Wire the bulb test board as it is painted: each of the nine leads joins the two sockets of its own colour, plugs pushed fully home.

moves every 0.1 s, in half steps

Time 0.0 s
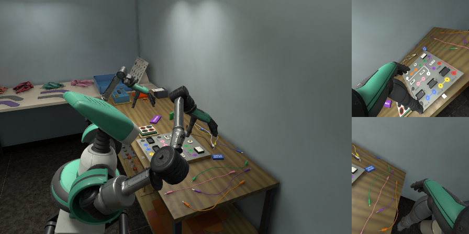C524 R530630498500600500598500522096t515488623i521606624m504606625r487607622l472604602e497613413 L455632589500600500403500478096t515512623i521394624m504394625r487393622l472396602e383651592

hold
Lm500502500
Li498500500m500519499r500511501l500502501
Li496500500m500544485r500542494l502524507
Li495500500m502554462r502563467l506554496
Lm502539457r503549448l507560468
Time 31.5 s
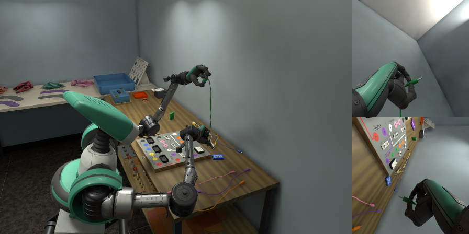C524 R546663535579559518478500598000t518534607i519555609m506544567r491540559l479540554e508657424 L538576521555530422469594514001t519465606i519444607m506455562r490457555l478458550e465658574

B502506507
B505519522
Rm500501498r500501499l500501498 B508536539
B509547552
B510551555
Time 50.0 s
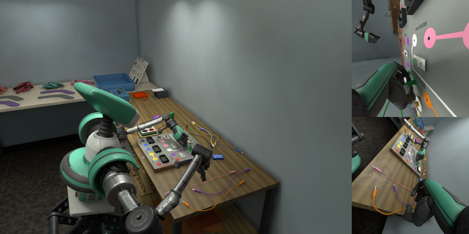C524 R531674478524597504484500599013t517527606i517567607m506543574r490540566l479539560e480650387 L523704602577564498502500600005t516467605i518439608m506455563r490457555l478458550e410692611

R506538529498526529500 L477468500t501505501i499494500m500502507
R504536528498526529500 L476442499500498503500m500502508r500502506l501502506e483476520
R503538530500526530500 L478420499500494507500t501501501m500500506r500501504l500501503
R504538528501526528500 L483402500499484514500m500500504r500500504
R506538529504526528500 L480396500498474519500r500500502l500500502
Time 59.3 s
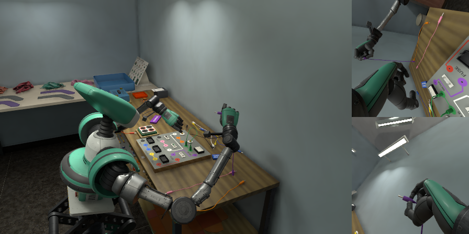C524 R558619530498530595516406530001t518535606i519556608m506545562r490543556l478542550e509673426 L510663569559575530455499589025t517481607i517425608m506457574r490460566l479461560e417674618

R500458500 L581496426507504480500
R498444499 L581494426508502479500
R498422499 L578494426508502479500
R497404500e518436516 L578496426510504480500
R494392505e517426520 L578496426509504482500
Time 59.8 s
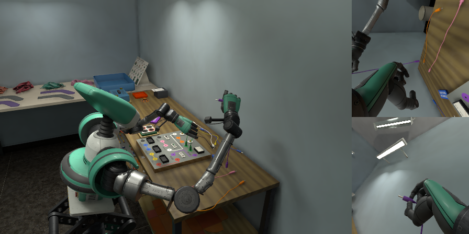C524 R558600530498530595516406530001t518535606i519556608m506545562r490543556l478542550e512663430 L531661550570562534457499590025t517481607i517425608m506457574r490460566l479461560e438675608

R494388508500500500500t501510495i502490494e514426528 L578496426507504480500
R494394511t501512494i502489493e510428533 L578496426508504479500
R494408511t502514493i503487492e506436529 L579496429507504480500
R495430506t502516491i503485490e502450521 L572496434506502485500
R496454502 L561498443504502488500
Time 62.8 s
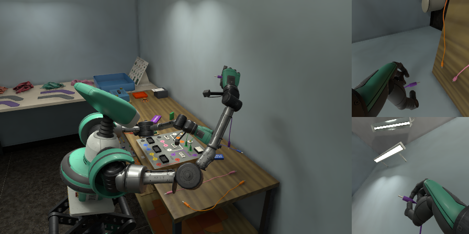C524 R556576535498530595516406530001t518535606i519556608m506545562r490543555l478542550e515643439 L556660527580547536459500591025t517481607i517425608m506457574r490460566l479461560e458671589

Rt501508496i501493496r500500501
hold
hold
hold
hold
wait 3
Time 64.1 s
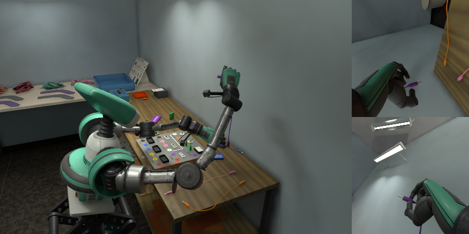C524 R556576535498530595516406530001t518535606i519556608m506545562r490543556l478542550e515643439 L564660527582544537459500591017t517476607i517431608m506457574r490460566l479461560e460670586

L563502510t500498500
L546498512i500502500
L524498508t500501499
L508498503t501497498i501505498m500500499r500500499l500499498
Lt501500500i500501500m500499500r500500501l501500500
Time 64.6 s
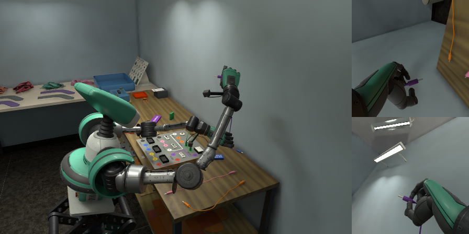C524 R556576535498530595516406530001t518535606i519556608m506545562r490543556l478542550e515643439 L573660529583542537459500591012t517474606i518436607m506457574r490460565l478461559e462668582

Lt500497500i500503499m500500499r500500499l500500499
Lt500499501i500498501m500500501r500500501l500500501
Li500501500
Lt500496500i500504501
Lt500495500
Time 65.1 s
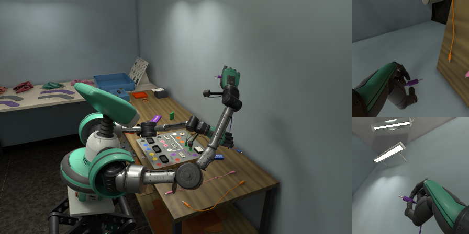C524 R556576535498530595516406530001t518535606i519556608m506545562r490543556l478542550e515643439 L573660529583542537459500591010t517471607i518437608m506457574r490460566l478461560e462668582

Li500505500
Lt501497500i501505500
Li501505500
Lt500498500i501505500
Lt500497497i501505496m500500499r500500499l500500499
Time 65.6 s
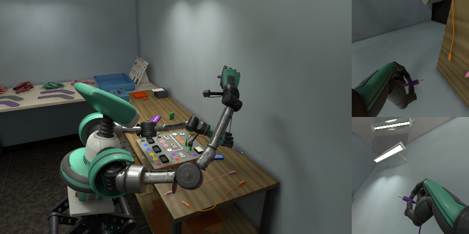C524 R556576535498530595516406530001t518535606i519556608m506545562r490543556l478542550e515643439 L573660529583542537459500591002t518467607i519443609m506457574r490460566l478461560e462668582

Lt501489493i502511492m500500497r500500497l501500497
Lt502483489i503516488
Lt502481490i503517490m500500497r500500497l501499497
Lm500500497r500500497
Li503516490m500500497r500500497l500500498
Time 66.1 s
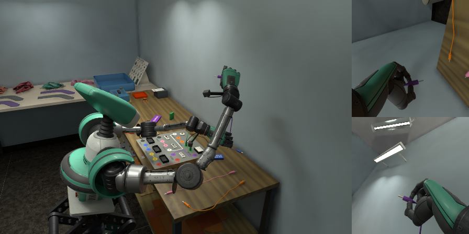C524 R556576535498530595516406530001t518535606i519556608m506545562r490543556l478542550e515643439 L573660529583542537459500591000t517465606i520445607m507457570r490460562l479460556e462668582

Lm500500497r500500497l500500498
hold
Lm500500497r500499497l500499498
R496512502497500500500 L495502504
R492528504494500501500 L486504509m500500497l500499498
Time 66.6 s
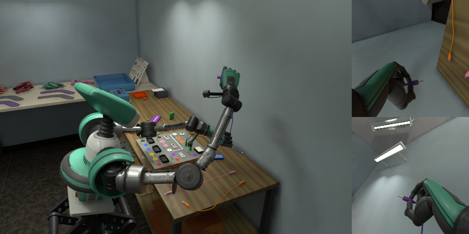C524 R556578535498531595516406531001t518535606i519556608m506545562r490543556l478542550e515644438 L572660529583542537459500591000t516465606i519445607m507456565r490459558l479459553e462668582

R487550508487500500500 L475510516500502500500m500499498r499499499l500499498
R478566513480500500500 L466512522
R470582517470502497500t502510494i502491495e490504460 L457516530499506504500
R464588521465502494500t502512493i502490494e490494463 L449518534498508506500m500499499r500499499
R462586521462500491500t502514492i503488492e492490474 L443522539497512508500
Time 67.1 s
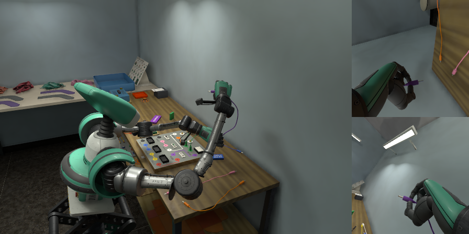C524 R549598539500552586514415551000t519536606i519556608m506545562r490543556l478542550e513646430 L562664536584544533463500593000t516465606i519445607m507455563r490458557l478458551e455673592

R462582524461498488500t502515491i503486491e495490486 L439526541497512508500
R465574524463498482500t502517490i503485490e496486492 L439524544497514508500
R466572522464496481500t502518489i504484489e496488495 L439526541498514509500
R466568519467494478500 L439522541498514509500
R466564519468494476500 L437524540498512509500
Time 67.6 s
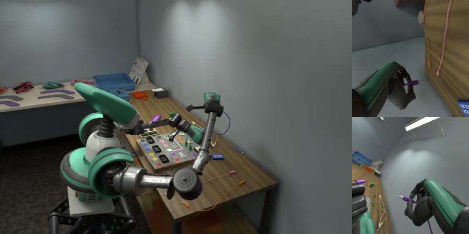C524 R541618543509575566500434575000t518536606i519556608m506545562r490543556l478542550e512643428 L546671547584550522475500597000t516465606i519445607m507455563r490458556l478458551e441676605

R466562522470494473500t502517490i503484490 L438524543498512509500
R466560522473492472500t502512493i503488493r500501499 L438524543498514509500
R468556519474490471500t501508496i501492496 L439524541498514509500
R470554517477490470500t501507496i501493496 L439522541497514508500
R468552519480488467500e501492508 L439524541498512509500
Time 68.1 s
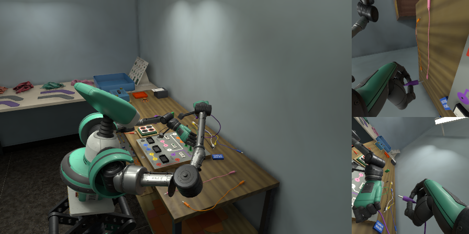C524 R533634548525584549479455587000t518535606i519556608m506545562r490544555l478542550e513642431 L530678557582556511486500599000t516465606i519445607m507455563r490458556l478458551e423677615

R468554519482486467500e501494508 L438524543498512509500
R470550517484486468500e501496508 L439524541498514509500
R471550516484486468500e503502510 L440524543498514509500
R474548515488486466500e502502507 L440524543500514510500
R476550515488484466500e502504504 L440526543500514510500
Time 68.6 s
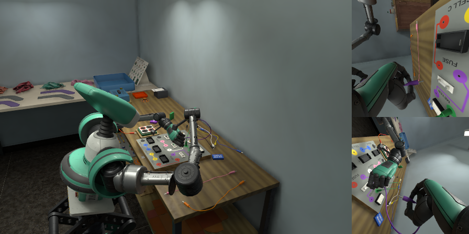C524 R527647552544579542458477588000t519535606i519556608m506545562r490544555l478542550e513642433 L515684568579562502498500600000t516465606i519445607m507455563r490458556l478458551e405674621

R480552510491482466500 L446530539500510507500
R485556506492482467500 L452534534499508504500
R496560499494482468500 L465540524
R504560495494484471500 L479542514500502503500
R506552492497486478500 L490536507
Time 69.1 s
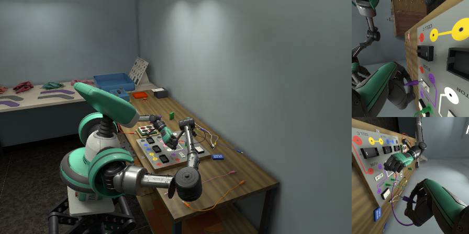C524 R525660553557568545442495581000t519535606i519556608m506545562r490544555l478542550e513646431 L505693574577564498503500600000t516465606i519445607m507455563r490458556l478458551e392671622

R506538492499490484500 L494528505
R504520495 L496516502
R501506498500498497500
R500500500
hold
hold
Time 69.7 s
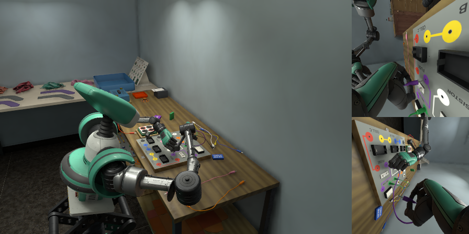C524 R526665552560564548438500578000t519535606i519556608m506545562r490544555l478542550e513649429 L505697575577564498502500600000t516465606i519445607m507455563r490458556l478458551e390671622

hold
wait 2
L500504497
L501508496
L501510496
L500508497
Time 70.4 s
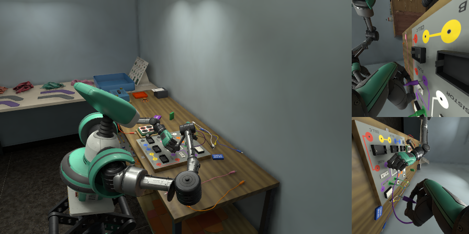C524 R526665552560564548438500578000t519535606i519556608m506545562r490544555l478542550e513649429 L505699574577564498502500600000t516465606i519445607m507455563r490458556l478458551e391672622

L498508499
L497508500
L499506502
hold
hold
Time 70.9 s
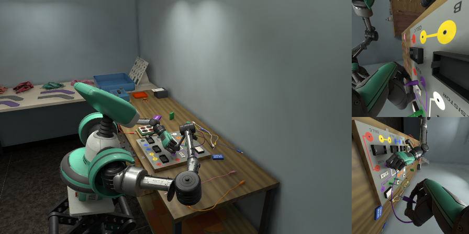C524 R526665552560564548438500578000t519535606i519556608m506545562r490544555l478542550e513649429 L505700574576564498502500600000t516465606i519445607m507455563r490458556l478458551e390672621

hold
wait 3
L496500502
L492500504
L490502507
L490504507
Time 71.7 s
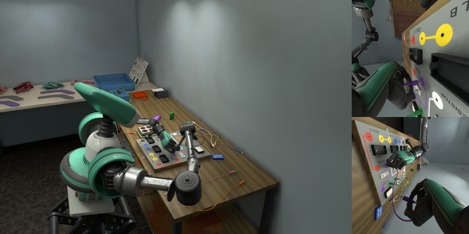C524 R526665552560564548438500578000t519535606i519556608m506545562r490544555l478542550e513649429 L503700575577564498502500600000t516465606i519445607m507455563r490458556l478458551e389671622

L492508507
L496514505
L498518503
L498520506
L500526507
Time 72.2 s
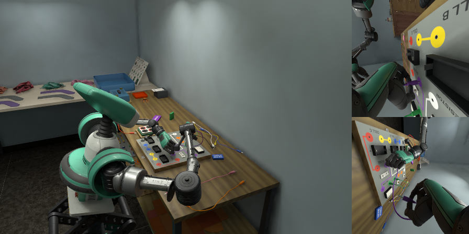C524 R526665552560564548438500578000t519535606i519556608m506545562r490544555l478542550e513649429 L503702575577564498502500600000t516465605i519445607m507455563r490458556l478458551e388671621

L500526507t504482489i504518488r500499499
L500526507
L501524506
hold
hold
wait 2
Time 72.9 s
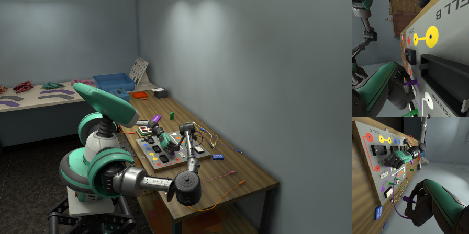C524 R526665552560564548438500578000t519535606i519556608m506545562r490544555l478542550e513649429 L503704576577564498502500600000t515464604i519444607m507455563r490457556l478458551e387672621

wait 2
R507504518 L500514503t505485492i504516490m500500501r500500501l500500501
R512510537e509494532 L502508501t503494499i501506496m500501505r500501504l501502502
R521518561 L502504501t503504502i500494499m500500506r500502508l501503505e503496502
R527522578 L502502501t502508502i499490501m500501505r500501505l501502507
R530530590t500508496i502491495r500499500 L501500498t502508501i499489501m500500503
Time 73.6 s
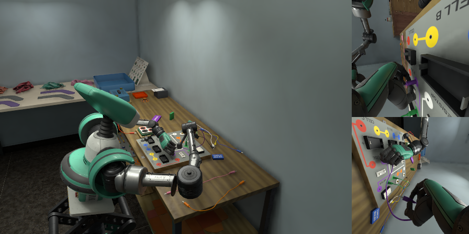C524 R530668563560565548438500578001t519535606i519556608m506545562r490544555l478542550e515649440 L503704576576565498502500600006t517468606i518439607m507455568r490459562l479461556e388671622

R530540593t500510495i502490494 L498494499i499494501m500500504r500500503
R523566572501502498500t501512494i503488492 L491486498t500502500m499500504r500500504l500500502
R516590545t502514493i503486491 L480470500i500501500m499500507
R507600518t502516491i503485490e498540513 L476448499500498503500m500501505r500501502
R502592504t502517490i504483488 L476428499501494506500m500500502
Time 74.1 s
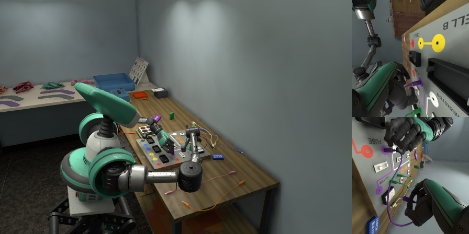C524 R535686578560564547438500579000t518536606i519556608m506545562r490543556l478542550e516656454 L499698576576565499502500600013t517473606i517433608m506456576r490459566l479461560e385667622

R500574500t502515492i503485490 L477420510500484513500m500500499
R500554500t501511495i502489493r500501499 L473424522497476520500
R499526502t501507497i502492495 L465434536498470523500
L455444546498470523500r500500499
R498500499i501492495 L450450553495470524500
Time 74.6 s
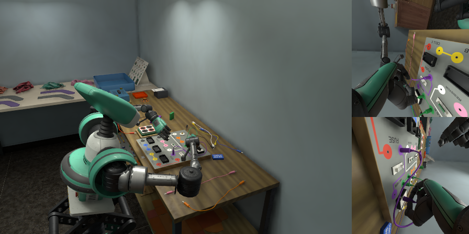C524 R535698579560564547438500579001t518535606i520556608m506545562r490544555l478542550e515662454 L491681583564576512482500598013t517473606i518433608m506456575r490460566l479461560e378655622

L449452554493472522500
L449454554493472522500
L449454554493472522500
L453456550493474520500
L459460544492478517500
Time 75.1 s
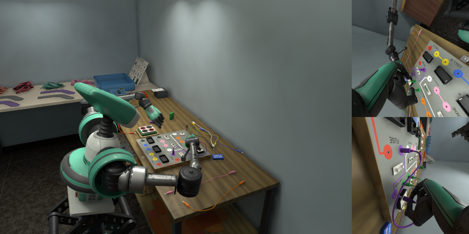C524 R535698578560564547438500579001t518535606i519556608m506545562r490544555l478542550e515662454 L478670596545587520460500592013t517473606i518433608m506456575r490460566l479461560e367643617

L466470535494486511500
L475478526498492506500
L485488514
hold
hold
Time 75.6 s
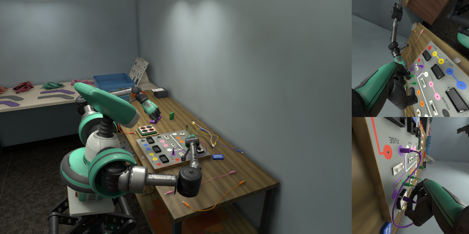C524 R535698578560564547438500579001t518535606i519556608m506545562r490544555l478542550e515662454 L471664603537590521452500588013t517473606i518433608m506456575r490460566l479461560e363639615

hold
hold
hold
L501502498
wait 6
R499506502
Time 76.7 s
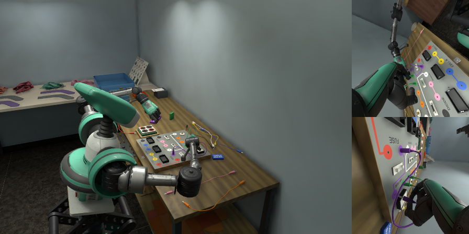C524 R535698578560564547438500579001t518535606i519556608m506545562r490544555l478542550e515662454 L471665603537590521452500588013t517473606i518433608m506456575r490460566l479461560e363639615

R499514502
R499514502
R500510500
R498510499
R498510499
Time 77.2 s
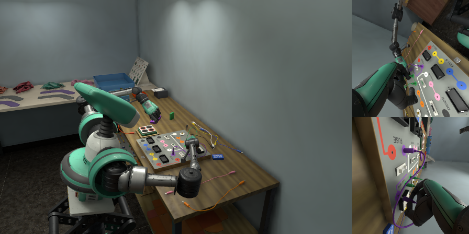C524 R535701579560564547438500579001t518535606i519556608m506545562r490544555l478542550e515663454 L471665603537590521452500588013t517473606i518433608m506456575r490460566l479461560e363639615

hold
R501502498
hold
hold
hold
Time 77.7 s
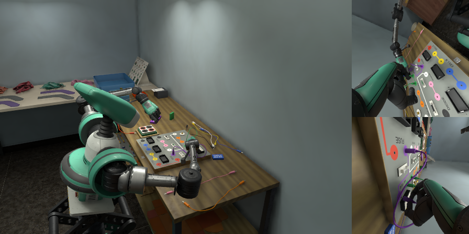C524 R535701579560564547438500579001t518535606i519556608m506545562r490544555l478542550e515664454 L471665603537590521452500588013t517473606i518433608m506456575r490460566l479461560e363639615

R500500500
Rt501509495r500500501
Rt501511494i502490494
Rt501508496i502493496
hold
hold
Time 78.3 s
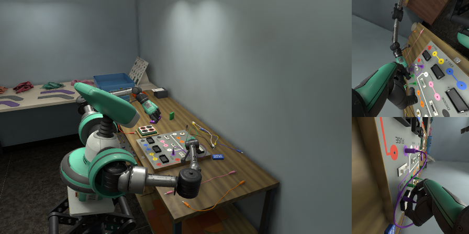C524 R535701579560564547438500579001t518535606i519557608m506545562r490544556l478542550e515664454 L471665603537590521452500588013t517473606i518433608m506456575r490460566l479461560e363639615

Rt501509495i501490494
Rt501511494i501488492
hold
R498500499t501508497i500491495r499500499
R496500492t501510495i498488492
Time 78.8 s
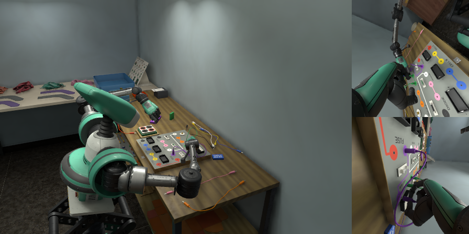C524 R535702579560564547438500579000t518536605i521557608m506545562r490544556l478542550e515664455 L471665603537590521452500588013t517473606i518433608m506456575r490460566l479461560e363639615

R493500490t502512494i500487491
R490502487t502510495i499488492
R492504487t502512494i496486490
R496508489t503513493i497484488
R500512493t504516491i498482487
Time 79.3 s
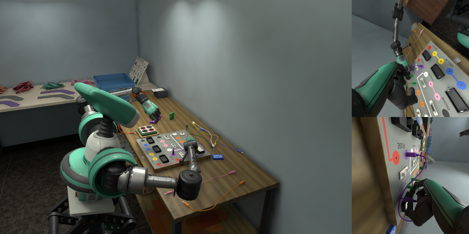C524 R533702577561564548439500579001t517536606i520557608m506545562r489543555l478542550e515664452 L471665603537590521452500588013t517473606i518433608m506456575r490460566l479461560e363639615

R500516497t504514492i501485489
R501520498t505515492i503484489
R502524497t504517491i503482488
R504526495t503518490
R502528494
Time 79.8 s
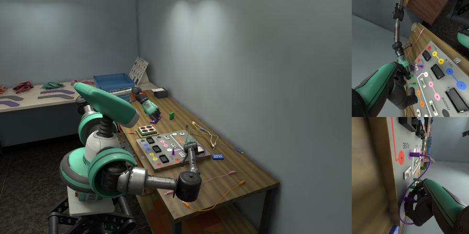C524 R533705576561564548438499579000t517536605i519557608m506545562r489543555l478542550e515666452 L471665603538590521452500588013t517473606i518433608m506456575r490460566l479461560e363639615

R502526494i504481488
R503524492
hold
hold
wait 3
R502516497t504515491i504483489m500500501r500499501l500500501
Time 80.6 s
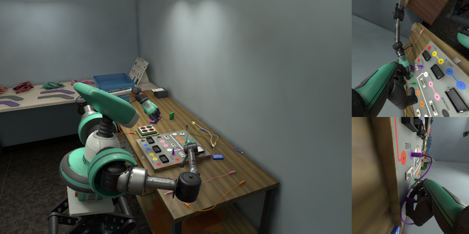C524 R533706576561563548438499579000t516536605i518558608m506545562r489543555l478542550e515666452 L471665603538590521452500588013t517473606i518433608m506456575r490460566l479461560e363639615

R501510498t503506497i502493495m500499505r500498504l500499503
R501506498t502495501i500505498m500498508r500498507l501498507
R500502497t502492501i499509500m500500506r500498508l501498505
R498500499t501491501i498509501m500500506r500499507
R497492500t500494501m500500505r501499505l500500502
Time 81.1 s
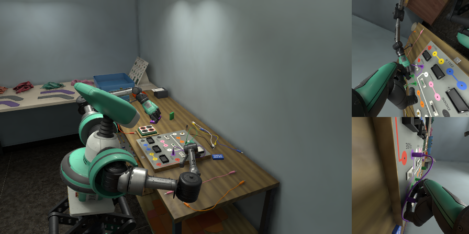C524 R533706576560564547439500579012t517528606i517567608m506544572r490540565l478539557e515666452 L471665603537590521452500588013t517473606i518433608m506456575r490460566l479461560e363639615

R490482497i500501500m500500502r500500504e502486497
R484470491m500500502l500500502
R481446486499502502500r500501500
R482426487496504505500r500500498
R489412492493514510500t500501500l501500501
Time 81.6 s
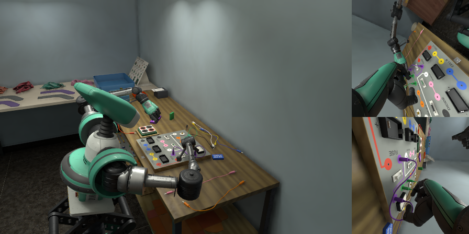C524 R529693573560566545440500580014t517527607i517567608m506544574r490540567l478539559e516661449 L471665603537590521452500588013t517473606i518433608m506456575r490460566l479461560e363639615

R493414492488522516500
R496426482486528522500
R497444468488530523500
R494470451489530524500e500468480
R494488438489528524500
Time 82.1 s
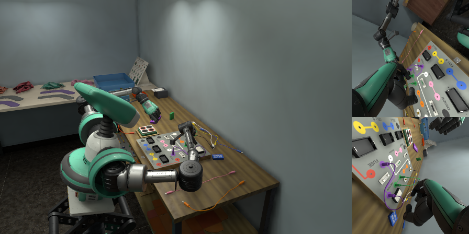C524 R528680565555581523462499593013t517528607i517567608m506544575r490540566l479539560e516651450 L471665603537590521452500588013t517473606i518433608m506456575r490460566l479461560e363639615

R495500431491528526500
R493506432491530526500
R493510432494530525500
R494514435494528525500
R495518434495528526500
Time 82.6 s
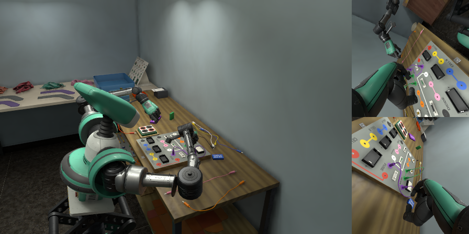C524 R526682548541591507485499599013t517528607i517567608m506544575r490540566l479539560e515650438 L471665603537590521452500588013t517473606i518433608m506456575r490460566l479461560e363639615

R494520435497530528500
R494520435498530526500
R494520435498528526500e484502445
R493520432501528526500 Le503506502
R493520432502528527500
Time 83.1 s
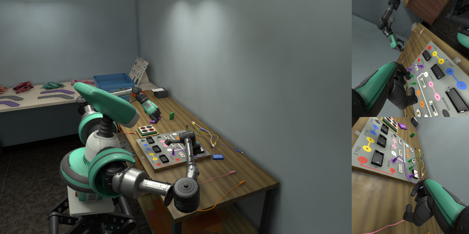C524 R523688529516599498513500599013t517528607i517567608m506544575r490540566l479539560e511652424 L471665603537590521452500588013t517473606i518433608m506456575r490460566l479461560e363639615

R494520435505530526500
R494518435505530526500
R493520432506528525500
R493520432506528525500
R493520432509528524500
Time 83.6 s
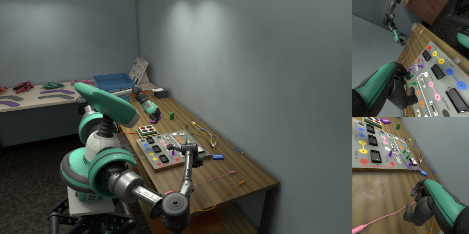C524 R521693514496600502536500593013t517528607i517567608m506544575r490540566l479539560e502655407 L471665603537590521452500588013t517473606i518433608m506456575r490460566l479461560e363640615

R492520434509528524500
R492518434512528524500
R492518434513530522500
R493520432514530521500
R493520432514528521500
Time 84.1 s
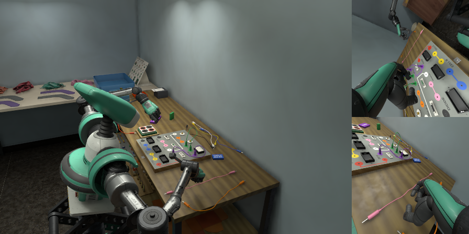C524 R518698496477595519561499579013t517528607i517567608m506544575r490540566l479539560e484653390 L471665603537590521452500588013t517473606i518433608m506456575r490460566l479461560e363640615

R493522430517528520500
R491524428516528519500
R493532427514522515500e415484466
R492540431510516510500
R496542452
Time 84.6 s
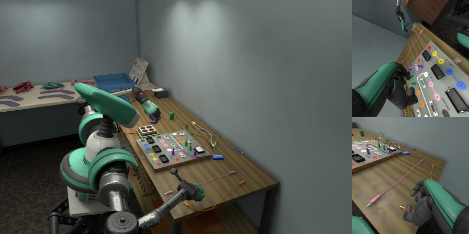C524 R516706479470589536576499565013t517528607i517567608m506544575r490540566l479539560e463649380 L471665603537590521452500588013t517473606i518433608m506456575r490460566l479461560e363640615

R496538475
R499524492
hold
R500500500500500500500
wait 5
R500512500
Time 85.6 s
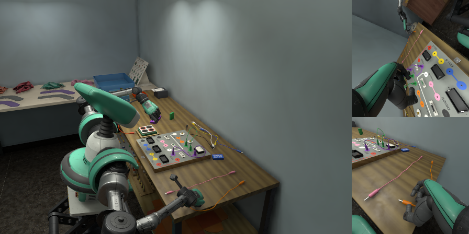C524 R515710477470588535576500565013t517528607i517567608m506544575r490540566l479539560e460648379 L471665603537590521452500588013t517473606i518433608m506456575r490460566l479461560e363640615

R502524501
R500530500
R499526502
R500522500500502500500
R500516500
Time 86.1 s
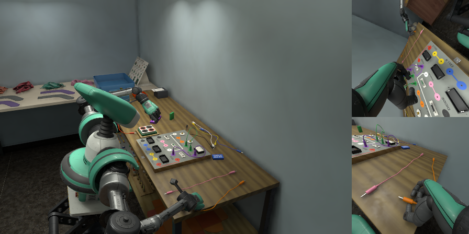C524 R516716477470588536576500565013t517528607i517567608m506544575r490540566l479539560e463648380 L471665603537590521452500588013t517473606i518433608m506456575r490460566l479461560e363640615

R498510499
hold
hold
Rt499501501i500497501
Rt499504501i500495501
Ri500495500
